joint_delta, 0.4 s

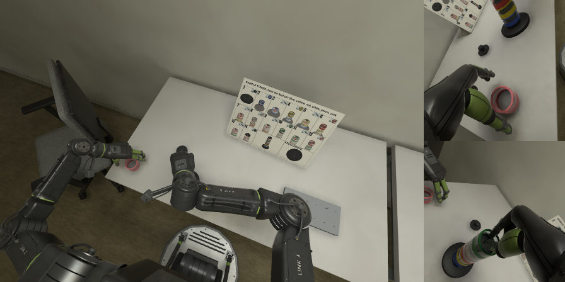R joints 71 -1 -81 109 30 -88 68, 385 174 209, 14 9 -99, 82 55 17, 0, tips 15 36 124, 16 55 125, 7 45 63, -10 43 56, -22 42 51. L joints -13 61 12 92 95 -70 -64, 368 446 54, 1 0 -100, -59 81 0, 96, tips 15 12 123, 24 -106 124, 6 -106 126, -10 -40 66, -21 -39 59. Torso joints 459. Base. Camera 224 -10 877, 41 15 -90, 35 -94 0

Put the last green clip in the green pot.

R527569567572565436491510t500493500i499510500m500499509r500498507l501498506 L500500499501499501501500t500500500i500500500m500500500r500500500l500500500 T501 B500500500
